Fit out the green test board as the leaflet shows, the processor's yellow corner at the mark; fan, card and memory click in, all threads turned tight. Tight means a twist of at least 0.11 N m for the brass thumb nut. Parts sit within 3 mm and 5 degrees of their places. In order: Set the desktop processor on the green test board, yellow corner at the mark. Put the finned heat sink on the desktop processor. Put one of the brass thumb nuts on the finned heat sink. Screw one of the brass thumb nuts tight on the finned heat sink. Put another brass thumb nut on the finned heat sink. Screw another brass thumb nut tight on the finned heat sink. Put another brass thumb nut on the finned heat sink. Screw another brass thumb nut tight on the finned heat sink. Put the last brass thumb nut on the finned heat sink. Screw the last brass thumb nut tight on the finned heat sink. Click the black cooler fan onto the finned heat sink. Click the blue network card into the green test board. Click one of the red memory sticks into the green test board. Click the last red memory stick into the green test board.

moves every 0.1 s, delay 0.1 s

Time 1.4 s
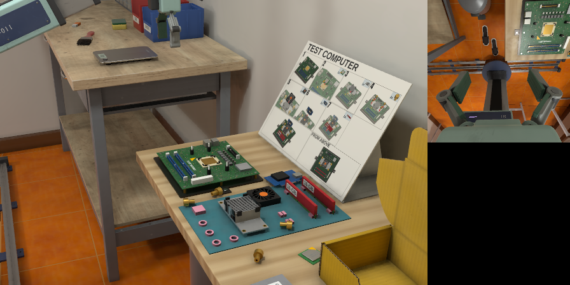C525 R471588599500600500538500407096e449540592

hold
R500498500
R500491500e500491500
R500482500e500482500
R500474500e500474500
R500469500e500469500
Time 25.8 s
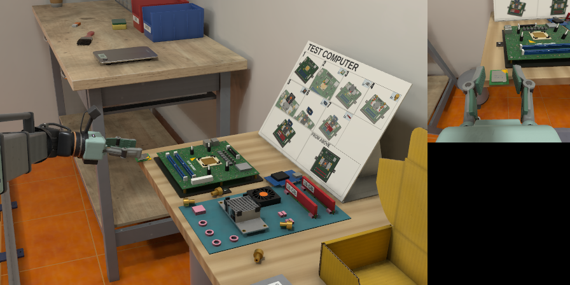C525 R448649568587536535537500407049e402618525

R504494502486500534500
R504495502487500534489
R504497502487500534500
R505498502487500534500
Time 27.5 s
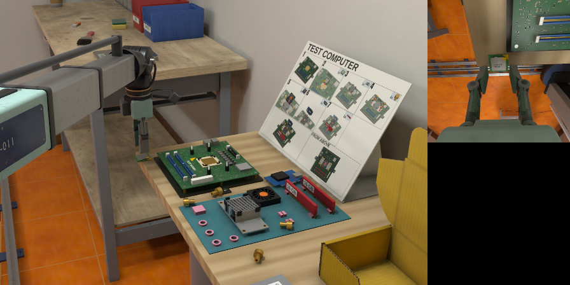C525 R453648570499600500537500407038e449589546

R500513501
R500516501
R500515500
R500512500
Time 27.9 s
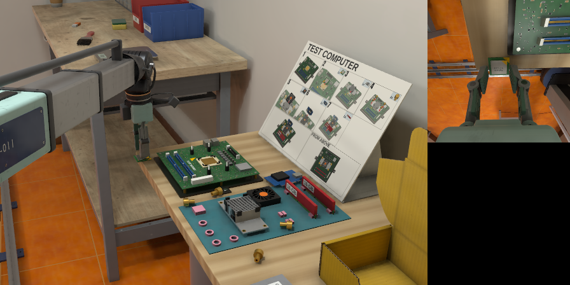C525 R453652571500600500538500408038e449592546

hold
hold
R500501500500500500462
hold
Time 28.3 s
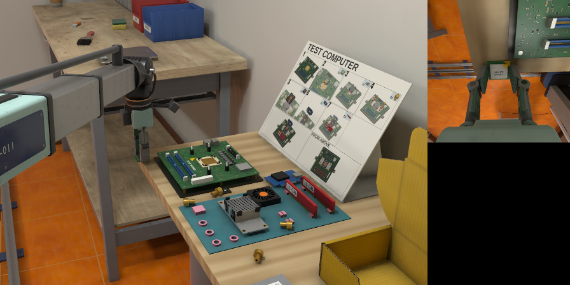C525 R453655571500600500538500408038e449594546

hold
hold
hold
hold
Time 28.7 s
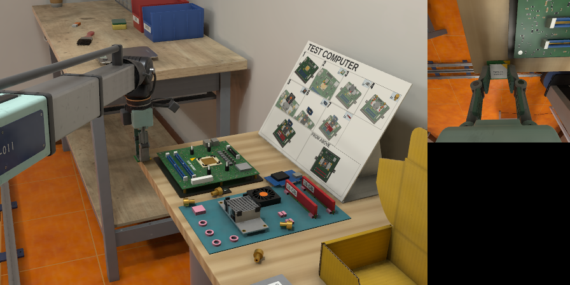C525 R453655571500600500538500408030e449594546

R500496500500499500500
R502490500500496500500
R506480498500487500500
R512473495500476500500
R519473493500462500500
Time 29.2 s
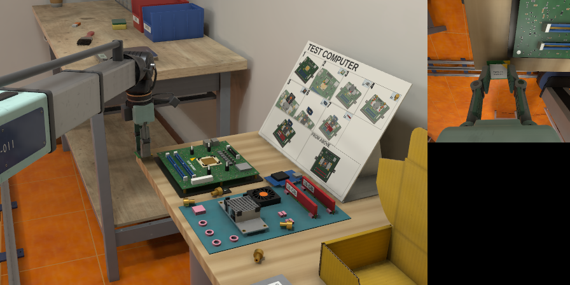C525 R455649570500600500551500414030e450589546

R524477491500453499500
R527484490499447499500
R527489490499445499500
R527492491499444499500
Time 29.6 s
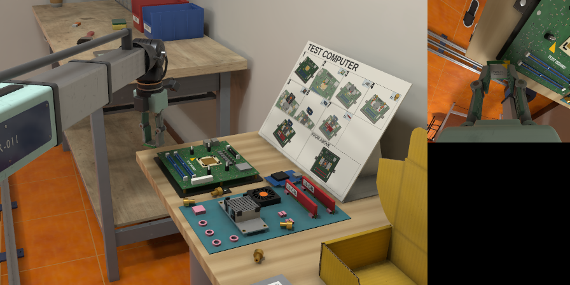C525 R464642567501600500591499459030e458583543

R527494491500444500500
R527495490500444500500
R528496490500445499500
R528496490500445499500
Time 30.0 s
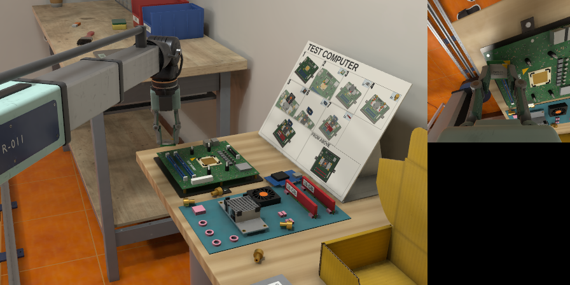C525 R474640563501600501596499526030e466582539

R527496490500444499500
R527496490499444499500
R527496490499444499500
R527496490499444499500
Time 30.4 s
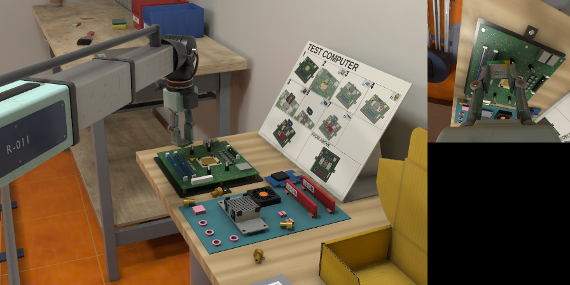C525 R483639560501600501558499582030e474580536

R527496490499444500500
R527497490499445500500
R526498490500447500500
R522504492500455499500
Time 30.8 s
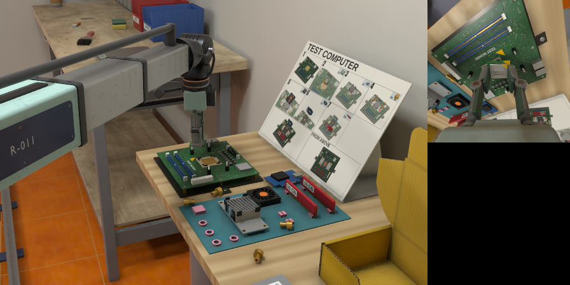C525 R493638556501600501494499600030e483579533

R516510494500466499500
R509518497500480499500
R504522499500490500500
R502519499
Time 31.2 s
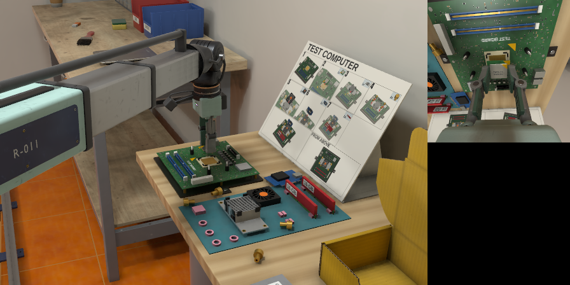C525 R497642555501600501464499593030e487582531

R501514500
R500508500
hold
hold
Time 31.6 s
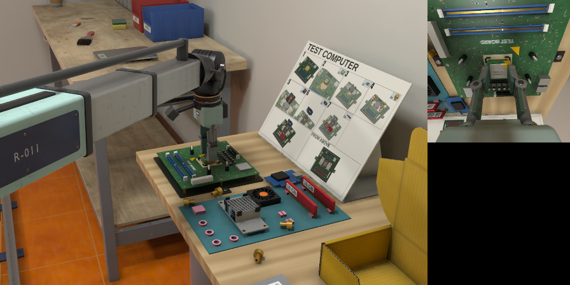C525 R498647555501600501462499593030e487587531

hold
R500501500
R501502500
R501504499499499499500
R501505499
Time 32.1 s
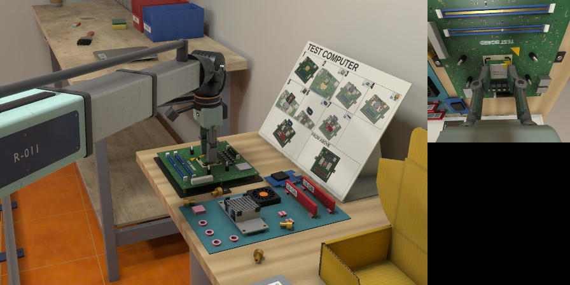C525 R498648554501600501462500593030e487588531

hold
R500503500
R500502500
hold
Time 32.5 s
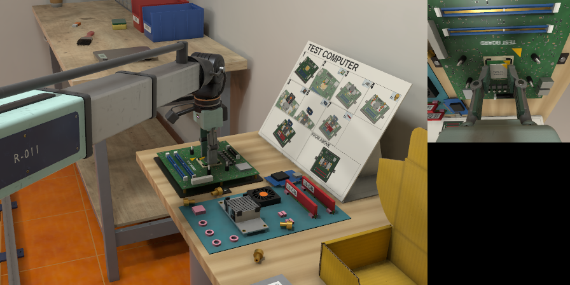C525 R498649554502600500462500592030e487589531

hold
hold
R500500500500500500510
R500500500500500500508
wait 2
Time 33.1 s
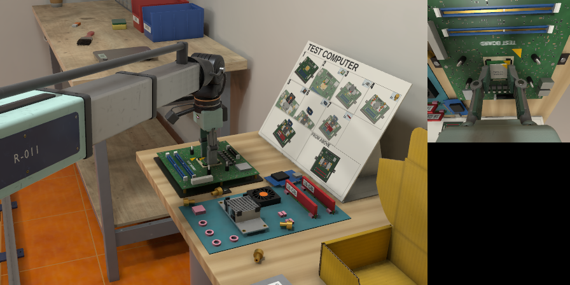C525 R498649554502600500462500592030e487589531

hold
hold
hold
hold
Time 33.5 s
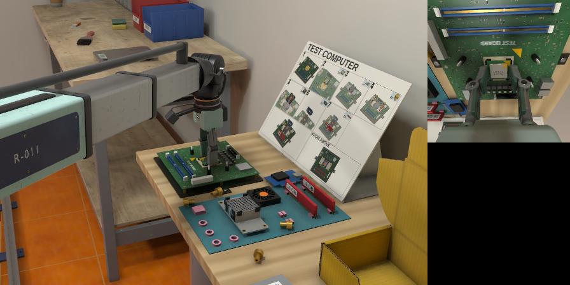C525 R498649554502600500462500592038e487589531

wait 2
R501495499500501500500
R501488497500503500500
R505481486501511500500
R509478473501521500535
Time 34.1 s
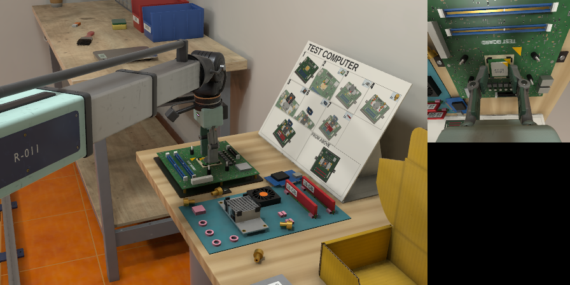C525 R498645553502600501466500594038e487586530

R514483454501535501500
R518489440500546501500
R521495431500553501500
R523497428500556501500
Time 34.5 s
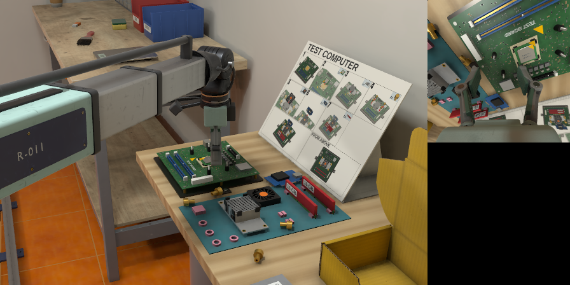C525 R503641537501600501507499600073e490582517

R523498428501557501500
R522499429500557500500
R520501434500553500500
R518503441500546501500
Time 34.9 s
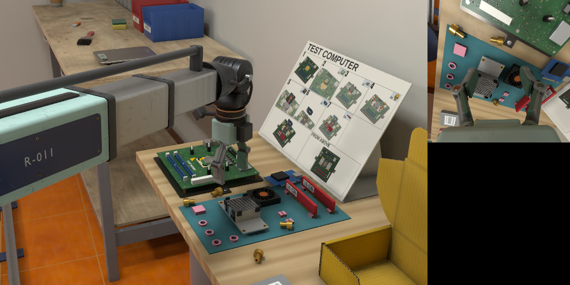C525 R511640511501600501570499571073e497581493

R513505457500534501500
R508506473499521500500
R504505488499510500500
hold
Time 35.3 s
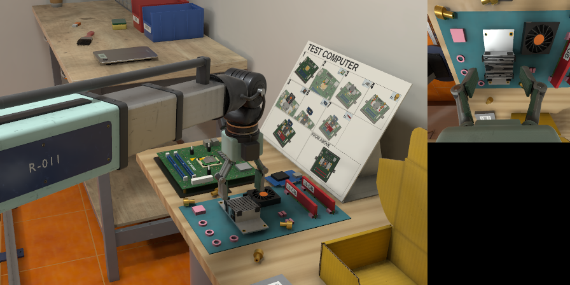C525 R516642497500600501592499539073e500582477

hold
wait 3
R500502500
R500506500
R500511500
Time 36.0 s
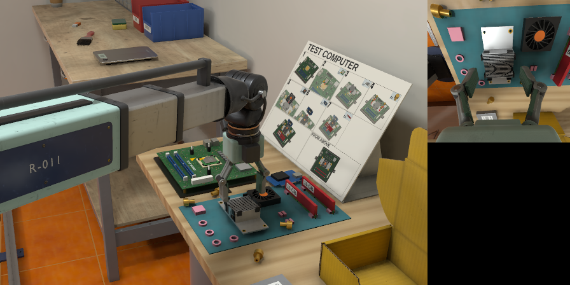C525 R516642496500600500593500538073e501583476

R500515500
R500517500499500500500
R500517500
R500513500
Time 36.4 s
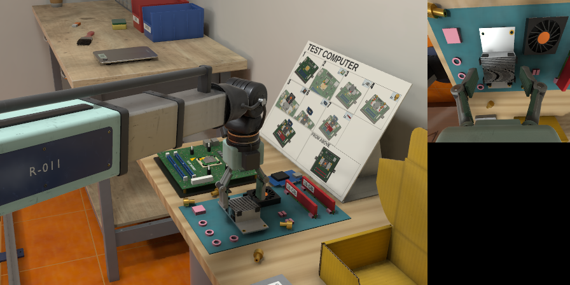C525 R516647496500600500593500538073e501587476

R500508500
hold
hold
hold
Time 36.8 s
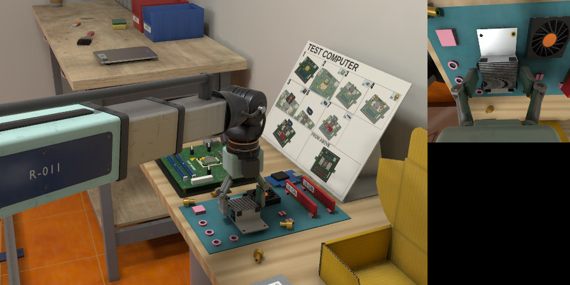C525 R516651496500600499593500538073e501590477

R500500500500500500460
R500500500500500500460
R500500500500500500460
hold
R500500500500500500460
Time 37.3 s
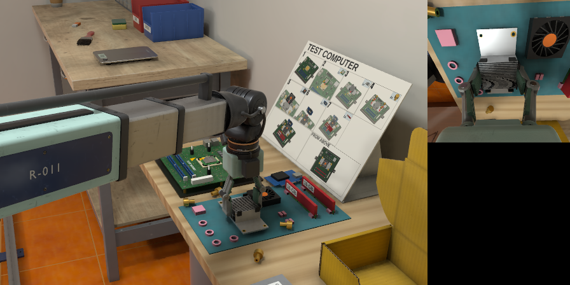C525 R516651496500600500593500538058e501590477

R499501500500500500490
R500501500500500500490
R500501500500500501490
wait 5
R499495501
R498489504
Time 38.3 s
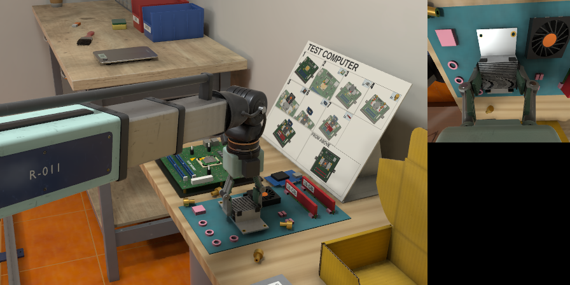C525 R516651496500600499593500538057e501590477

R495479514
R492473526
R487473542
R483478554
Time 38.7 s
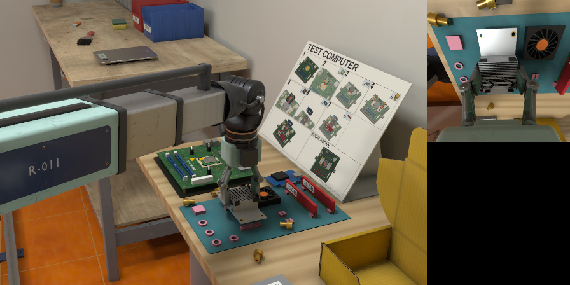C525 R514643502500600500593500538057e499583484

R480484563
R479489567
R479492568
R478493568501500500500
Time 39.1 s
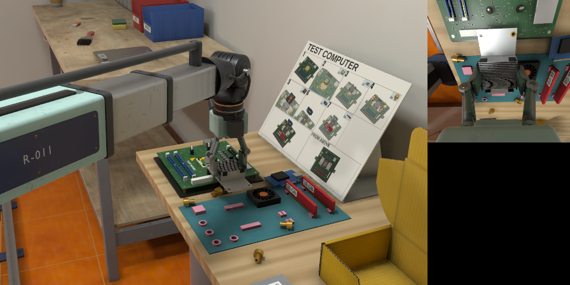C525 R508638521500600499593501538057e495580500

R479495566
R480498561
R484503549
R489507535
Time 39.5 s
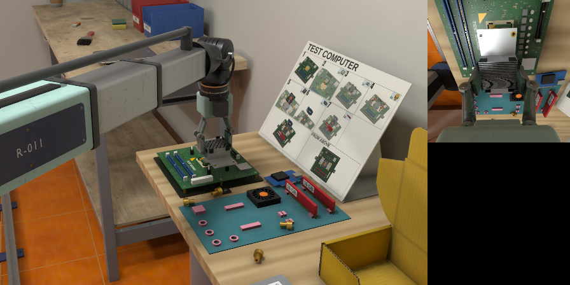C525 R501637545500600500593500538057e490578523

R494510519
R498509508
R499506502
hold
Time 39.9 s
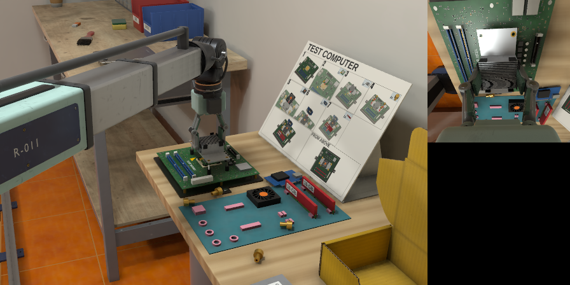C525 R498640554500600500593500538057e488581532

hold
hold
R500500499
R501502499
R501505500500499499500
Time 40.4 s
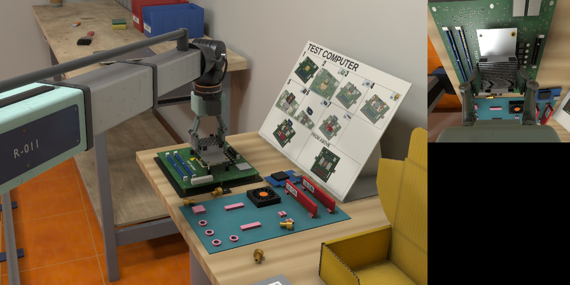C525 R497641554500600500593500538057e488582532

R501507500
R500508500
R500508500
R500506500
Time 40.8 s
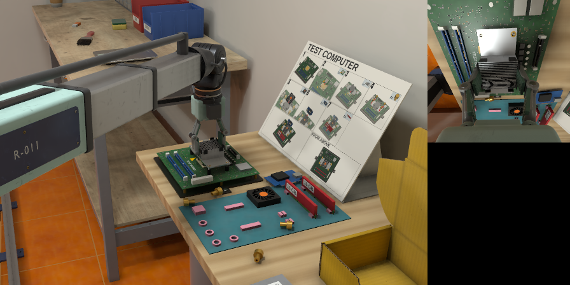C525 R498644554501600500592499538057e488584532

R500505500
hold
hold
R500501500500500500510
hold
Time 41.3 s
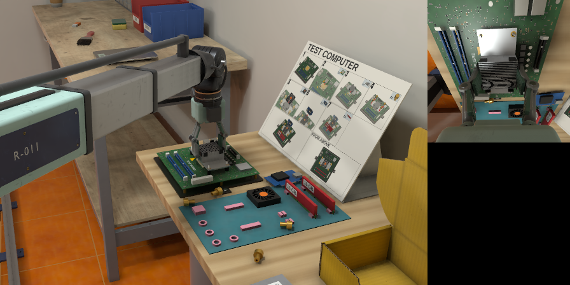C525 R498645554500600500592500538057e488585532

hold
hold
hold
hold
R500493500
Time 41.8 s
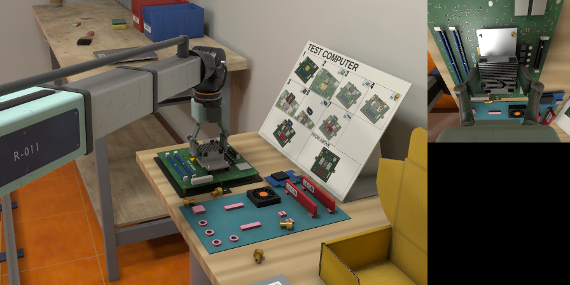C525 R498645554501600500592500538068e488586532

R500485500
R501471498
R504463494500498501464
R512466481501492503500
